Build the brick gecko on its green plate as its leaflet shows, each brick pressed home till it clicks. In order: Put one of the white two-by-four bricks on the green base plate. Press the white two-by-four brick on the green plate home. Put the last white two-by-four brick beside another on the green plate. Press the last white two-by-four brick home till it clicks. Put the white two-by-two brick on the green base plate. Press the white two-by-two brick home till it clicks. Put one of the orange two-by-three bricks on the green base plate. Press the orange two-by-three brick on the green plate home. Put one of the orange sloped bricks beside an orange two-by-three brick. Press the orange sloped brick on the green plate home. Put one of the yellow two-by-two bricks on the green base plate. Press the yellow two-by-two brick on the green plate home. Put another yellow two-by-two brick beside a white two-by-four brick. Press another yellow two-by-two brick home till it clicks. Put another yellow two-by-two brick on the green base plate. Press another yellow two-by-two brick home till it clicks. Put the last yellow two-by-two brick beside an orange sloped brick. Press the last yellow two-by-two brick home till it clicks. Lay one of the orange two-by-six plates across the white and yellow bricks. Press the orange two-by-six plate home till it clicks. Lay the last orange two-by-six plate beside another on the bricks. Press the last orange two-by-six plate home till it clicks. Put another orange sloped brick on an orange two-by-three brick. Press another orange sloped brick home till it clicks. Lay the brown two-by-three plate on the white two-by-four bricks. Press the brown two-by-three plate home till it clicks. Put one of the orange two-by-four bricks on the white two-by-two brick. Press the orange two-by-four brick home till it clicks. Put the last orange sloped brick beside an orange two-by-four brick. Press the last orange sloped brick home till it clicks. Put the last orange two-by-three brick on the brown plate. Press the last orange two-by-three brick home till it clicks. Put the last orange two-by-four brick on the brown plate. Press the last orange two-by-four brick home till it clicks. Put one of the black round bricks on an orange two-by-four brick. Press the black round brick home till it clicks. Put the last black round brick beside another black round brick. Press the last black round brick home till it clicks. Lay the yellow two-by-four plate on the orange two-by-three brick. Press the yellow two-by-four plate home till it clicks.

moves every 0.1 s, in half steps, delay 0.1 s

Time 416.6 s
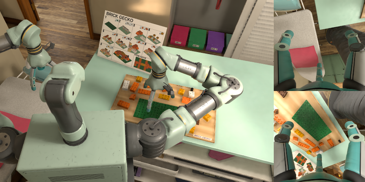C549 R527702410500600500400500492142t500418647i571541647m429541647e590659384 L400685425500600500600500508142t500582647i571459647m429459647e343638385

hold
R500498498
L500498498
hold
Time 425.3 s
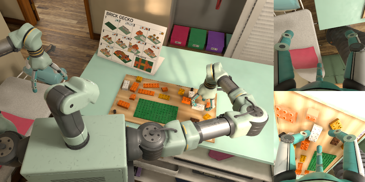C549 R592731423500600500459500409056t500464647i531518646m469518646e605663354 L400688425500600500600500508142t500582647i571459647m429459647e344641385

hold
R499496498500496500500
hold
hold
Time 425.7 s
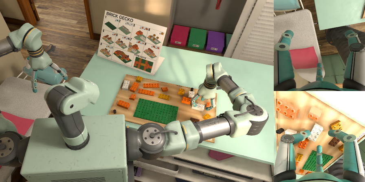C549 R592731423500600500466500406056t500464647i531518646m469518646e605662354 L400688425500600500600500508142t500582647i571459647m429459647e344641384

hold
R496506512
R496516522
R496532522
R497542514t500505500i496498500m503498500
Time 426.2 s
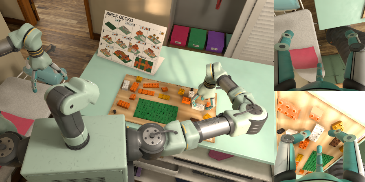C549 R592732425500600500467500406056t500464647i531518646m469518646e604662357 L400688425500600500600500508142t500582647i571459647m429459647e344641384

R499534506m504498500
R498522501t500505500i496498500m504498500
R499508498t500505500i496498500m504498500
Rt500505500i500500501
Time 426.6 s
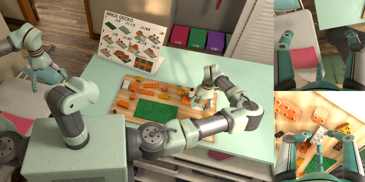C549 R591737427499600500467500406048t500469647i528516647m472517646e603663359 L400688425500600500600500508142t500582647i571459647m429459647e344641384

Rt500505500i499500500
Rt500505500i500501500m503498501
Rt500505500
Rt500505500
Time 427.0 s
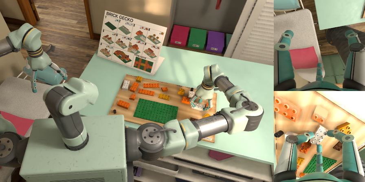C549 R591737427499600500467500406044t500475647i529516647m473516646e603663359 L399688425500600500600500508142t500582647i571459647m429459647e344641385

Rt500505500i499500500m499500501
Rt500505500
Rt500505500
Rt500505500
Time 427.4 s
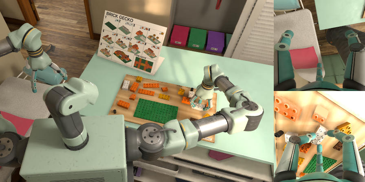C549 R591737427499600500467500406040t500481647i529516647m473516646e603663359 L399688425500600500600500508142t500582647i571459647m429459647e344641385

R502504496t500503500
R502486496t500504498i494496498m504496499
R497466495t500505497i491495497m507495498
R470446492498498497500t500506497i491494497m508495498
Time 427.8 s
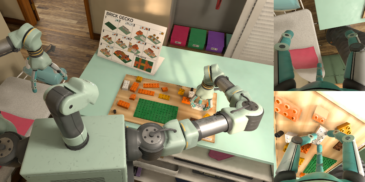C549 R591737427499600500467500406035t500485646i527516646m474515646e603663359 L400688425500600500600500508142t500582647i571459647m429459647e344641385

R435436487496496498500t500504498i494496498m506497498
R388448478493494497500t500504499i495497499m505497499
R352468473492494496500t500500502i500500502m500500502
R330488469489492495500i500501503m499500503
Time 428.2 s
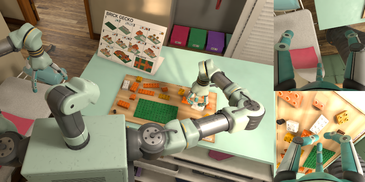C549 R578728425501600497469498405019t500491644i519510644m482511644e603661361 L400688425500600500600500508142t500582647i571459647m429459647e344641384

R322500468489492495500t500500502i500500502m500500502
R326514467489492495500t500503501i498499501m502498501
R339524468491494497500t500504500i496498500m504498500
R378522475492496498500t500504500i496498500m504498500e455506582
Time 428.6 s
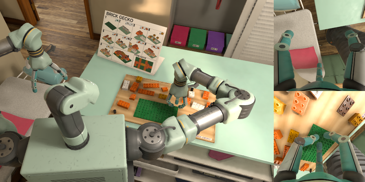C549 R551730420505600492473494404018t500492647i518511647m482510647e597661374 L400688425500600500600500508142t500582647i571459647m429459647e344641385

R419512481t500504500i496498500m504498500e467504557
Ri496498500m504498500e480500531
R483500493i496498500m504497500
Ri496497500m504497500
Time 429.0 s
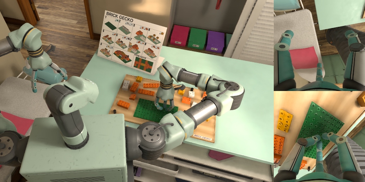C549 R541732418505599490473491404009t500495647i514509647m486509647e593662380 L400688425500600500600500508142t500582647i571459647m429459647e344641384

Ri496497500m504497500
Ri496497500m504498500
Ri495498500m505498500
Ri495497500m505497500
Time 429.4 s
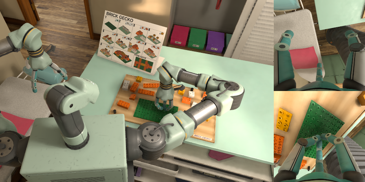C549 R541732418504599490473491404003t500495647i510506647m490506647e593662381 L400688425500600500600500508142t500582647i571459647m429459647e344641384

Ri495497500m505497500
R506498498i496498499m504498499
R518498502503502501500t500505498i494497496m506497496
R551498506503506501500i494497496m506497496
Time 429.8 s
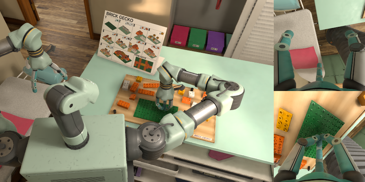C549 R541732418504599490473491404000t500494647i508504648m492504648e593662381 L400688425500600500600500508142t500582647i571459647m429459647e344641384

R595496514506512501500
R637496519508518502500
R666496521511522502500
R676498522512524504500t500501499i497498498m503498498
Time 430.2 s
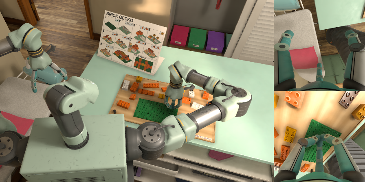C549 R559732421503600493466494406000t500495647i508505647m492505647e599662369 L400688425500600500600500508142t500582647i571459647m429459647e344641384

R677498523512524504500t500488501i508504500m492504500
R652498519511522502500t500476500i520511500m480511500
R614496513508516502500t500475500i523513500m477513500
R571496507504510499500t500480499
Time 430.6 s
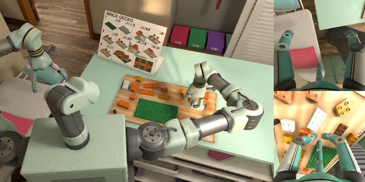C549 R584732425500600498455498411034t500475648i522513647m478513647e603663358 L400688425500600500600500508142t500582647i571459647m429459647e344641384

Rt500489499
hold
hold
Rt500499500
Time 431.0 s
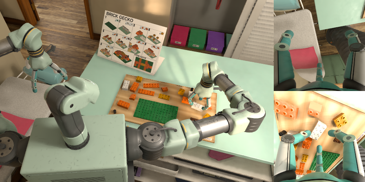C549 R588732426500600499453499412056t500465647i531518647m469518647e604663358 L400688425500600500600500508142t500582647i571459647m429459647e344641384

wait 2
R498506497502502499500
R499516496502504499500
R499534496
R499544496t500504500i496497500m505497500
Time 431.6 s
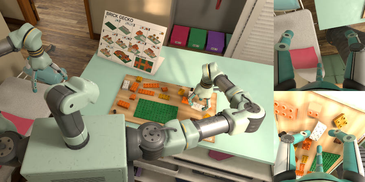C549 R589733425500600500452500412056t500464647i531518647m469518647e604663357 L400688425500600500600500508142t500582647i571459647m429459647e344641384

R498540497t500505500i495497500
R498528497t500505500i495497500m505497500
Rt500505500i495497500m505497500
Rt500505500i495497500m505497500
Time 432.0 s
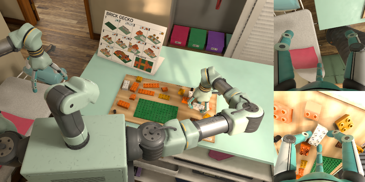C549 R589740425500600500452500412045t500469647i526515647m474515647e603664358 L400688425500600500600500508142t500582647i571459647m429459647e344641384

Rt500499500i498499500m505497500
Ri500500499m506496499
Rt500499499m506496499
Rt500504499i496497499m503498499
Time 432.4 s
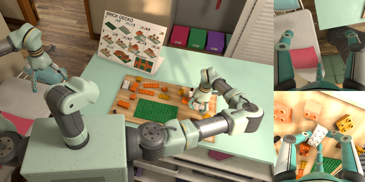C549 R589740425500600500452500412041t500468647i525515647m479513647e604665358 L400688425500600500600500508142t500582647i571459647m429459647e344641384

Rt500510497i490494497m506496497
Rt500514496i486491495m510493495
Rt500514496i487491495m511491494
Ri493492496m509490495
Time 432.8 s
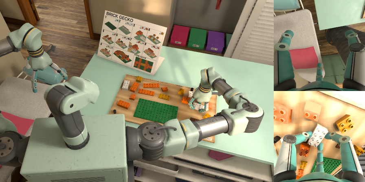C549 R589740425500600500452500412032t500470646i517513645m483513646e604665358 L400688425500600500600500508142t500582647i571459647m429459647e344641384

Rt500512496i498492498m504490497
Rt500513496i500492498m500491498
Ri501491499m499490499
R497496499
hold
Rt500514495i501491498m498490498
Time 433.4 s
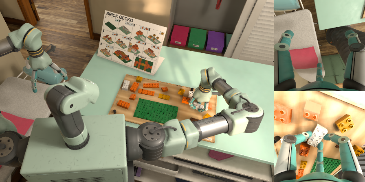C549 R589740425500600500452500412029t500469647i515511644m487511644e604665358 L400688425500600500600500508142t500582647i571459647m429459647e344641384

R499496498
R499496498i502490498
hold
hold
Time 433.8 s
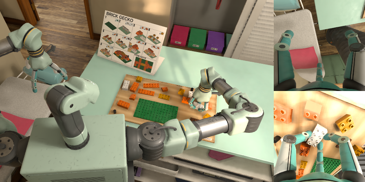C549 R589740425500600500452500412029t500468647i515511644m486510644e603665358 L400688425500600500600500508142t500582647i571459647m429459647e344641384

R499476498
R498456497
R493440497
R484436494498498501500
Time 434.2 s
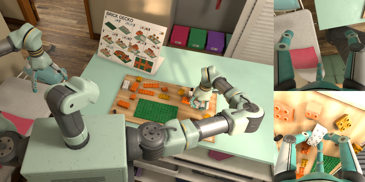C549 R589735425500600500452500413029t500468647i515511644m486510644e604664357 L400688425500600500600500508142t500582647i571459647m429459647e344641384

R449452489498494504500t500516494i503491499m497491499
R411470481496488505500
R371486475496482508500e490492531 Le501500502
R342494469494476509500e485492545
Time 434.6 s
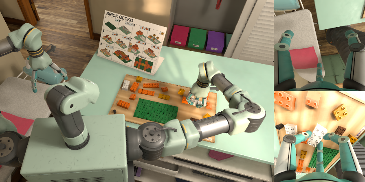C549 R581730424499600499455498411029t500468647i515511644m486510644e604663357 L400688425500600500600500508142t500582647i571459647m429459647e344641384

R327496465495474511500e479494558
R323496462495474511500e473496570
R341498464495478511500
R367500470496482508500
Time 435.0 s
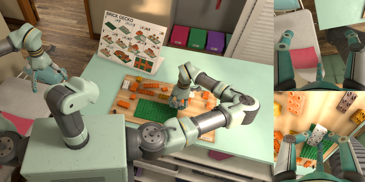C549 R554730419494600496467494406029t500468647i515511644m486510644e601662365 L400688425500600500600500508142t500582647i571459647m429459647e344641384

R410514480496488508500
R449524487498492504500
R478524493
hold
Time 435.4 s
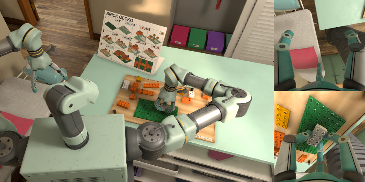C549 R540733416492599493474491404029t500468647i515511644m486510644e597663373 L400688425500600500600500508142t500582647i571459647m429459647e344641384

hold
hold
hold
hold
R497504492512500496500
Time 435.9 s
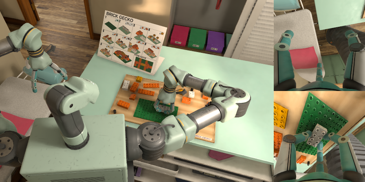C549 R540734416491599493475491404029t500468647i515511644m486510644e597663374 L400688425500600500600500508142t500582647i571459647m429459647e344641384

R495508486526502492500
R494514480536502489500
R492514479539502490500
R494512485529500492500
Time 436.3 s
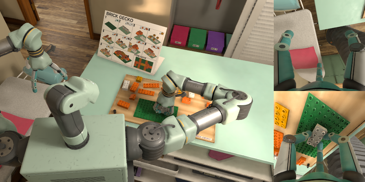C549 R540736414496600509474507404029t500468647i515511644m486510644e599665370 L400688425500600500600500508142t500582647i571459647m429459647e344641384

R496512491
R498508497
R499506498
R497502502
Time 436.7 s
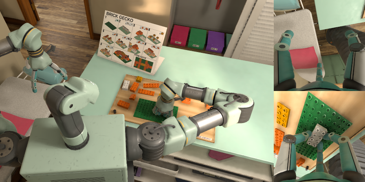C549 R539738414498599516474514404029t500468647i515511644m486510644e600666369 L400688425500600500600500508142t500582647i571459647m429459647e344641384

R493500505
R495500506496500498500
R495500506489500495500
R496500505485500493500
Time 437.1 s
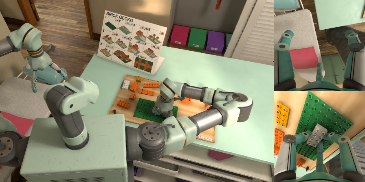C549 R539738414498599515474514404029t500468647i515511644m486510644e599666370 L400688425500600500600500508142t500582647i571459647m429459647e344641384

R497500502483500493500t500512496i502493499m498494499
Rt500504499i500498500m499498500
Rt500499500i501500500m499500500
Rt500498500i502501500m498501500
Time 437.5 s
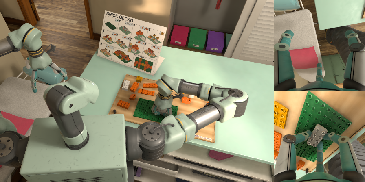C549 R539738415502600507474507404030t500467647i515511644m487511644e596665375 L400688425500600500600500508142t500582647i571459647m429459647e344641385

Rt500497500i504502500m496502500
Rt500496500i505502501m495502501
Rt500492500i514507502m484507502
Rt500495499i513506502m485506502
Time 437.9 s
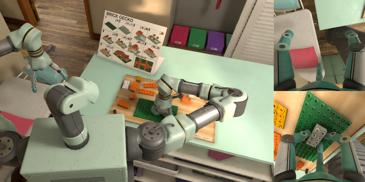C549 R539738415502600506475506404042t500462647i521514645m481514645e596665375 L400688425500600500600500508142t500582647i571459647m429459647e344641384

Rt500499500i511505502m487505502
Rt500503500
R499496498t500503500
R499490498i502500500
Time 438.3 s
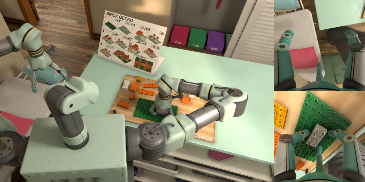C549 R539738415502600506475506404058t500462647i531519647m468518646e596665375 L400688425500600500600500508142t500582647i571459647m429459647e344641384

R500480500499500498500i501500500
R502468503494500502500
R506460508488500504500t500504500i496498500m503498500
R505466507486500505500t500505500m504498500
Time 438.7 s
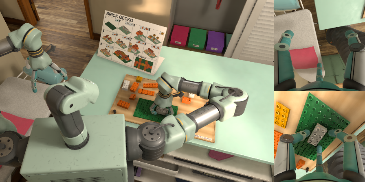C549 R539735415502600504475504403058t500463647i532518647m468518647e596664375 L400688425500600500600500508142t500582647i571459647m429459647e344641384

R502476503t500505500i496498500m504498500
R500486500t500505500i496498500m504498500
Rt500505500i496497500m504498500
Rt500505500i496497500m504497500
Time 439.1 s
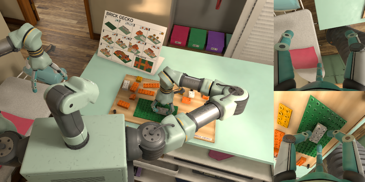C549 R539732416500600499475499403046t500470647i527516647m473516646e596663376 L400688425500600500600500508142t500582647i571459647m429459647e344641384

Rt500505500i496497500m504497500
Rt500505500i496498500m504497500
Rt500505500i496498500m504498500
Rt500505500i496498500m504498500
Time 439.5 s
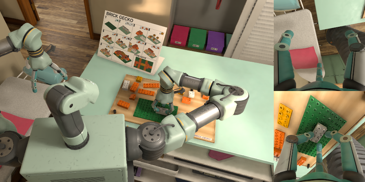C549 R539732416500600499475499403034t500476647i522513647m478513646e596663376 L400688425500600500600500508142t500582647i571459647m429459647e344641384

Rt500505500i496498500m504498500
Rt500505500i496498500m504498500
Rt500505500i496498500m504498500
Rt500505500i496498500m504498500
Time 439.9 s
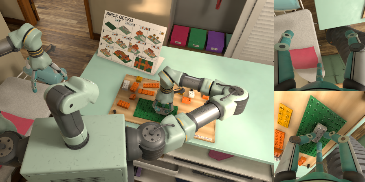C549 R539732416500600499475499403025t500481647i519511647m482511647e596663376 L400688425500600500600500508142t500582647i571459647m429459647e344641384

Rt500505500i496498500m504498500
Rt500505500i496497500m504497500
Rt500505500i495497500m504497500
Rt500505500i495497500m504497500
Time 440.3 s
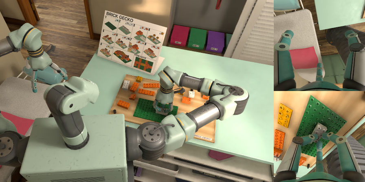C549 R539732416500600499475499403013t500488647i514508647m486508647e596663376 L400688425500600500600500508142t500582647i571459647m429459647e344641384

Rt500505500i495497500m505498500
Rt500505500i495497500m505498500
Rt500505500i495497500m505498500
Ri495497500m505497500
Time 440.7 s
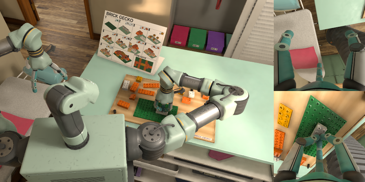C549 R539732416500600499475499403002t500493647i508505647m491505647e596663376 L400688425500600500600500508142t500582647i571459647m429459647e344641384

R499498498i495497499m505497499
R497502499t500504498i495497497m504497497
R497510502t500506497i493496496m506496496
R497520502
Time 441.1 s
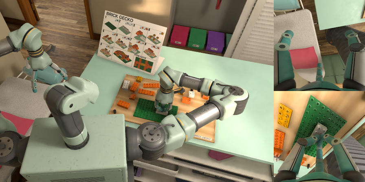C549 R539733416500600499475499403000t500494647i507504648m493505647e596663376 L400688425500600500600500508142t500582647i571459647m429459647e344641384

R497528499
R499532498e497510507
R499538498501500502500e496512505
R500534500m505497498e498510504
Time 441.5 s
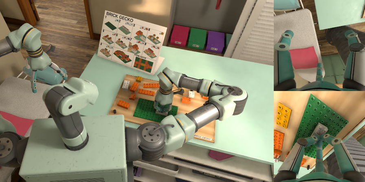C549 R539734416500600500474500403000t500494647i507503646m494504646e595663377 L399688425500600500600500508142t500582647i571459647m429459647e344641385

Rt500505497i494498498e496510505
hold
R503532498t500512493i486493492m513492493
Rt500521487i475487482m522486483
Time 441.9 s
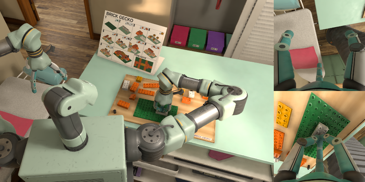C549 R538735417500600501475501403000t500494646i506503646m496504645e595663377 L399688425500600500600500508142t500582647i571459647m429459647e344641385

Rt500526482i469483474m528482476
R505528497
R506514498
R508498497t500524484i471485477m525484480
R508482497t500520488i476487483m520486485
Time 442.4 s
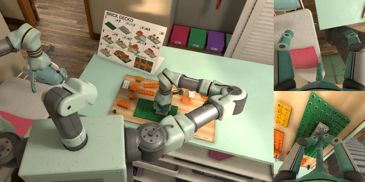C549 R538735417500600501475500403000t500495646i506502645m496504644e595663377 L399688425500600500600500508142t500582647i571459647m429459647e344641385

R504466499499498498500i475486482m521486484
R493466505500484500500t500521487i474485481m523485482
R479472512500464500500t500522486i474485479
R457486530500430500500t500513491i482490486m515490488
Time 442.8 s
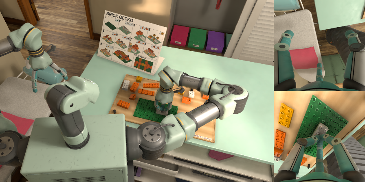C549 R539731417500600500479500402000t500495647i506503646m495504645e595662377 L400688426500600500600500508142t500582647i571459647m429459647e344641384

R441492548500398500500t500493497i502502496m496501497
R427496563502372499500t500482500i517511500m482509501e435476589
R421498569502358499500t500478500i519512501m480511502
R420498570502354499500t500482502
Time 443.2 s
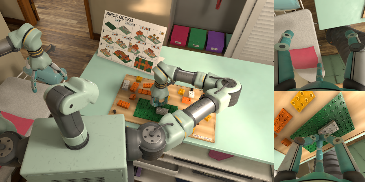C549 R531730423500600500522500402005t500488645i509504644m492505643e590660386 L400688425500600500600500508142t500582647i571459647m429459647e344641384

R419496569500352500500
R419496569500352500500
R417496570501350502500
R417496570501350502500
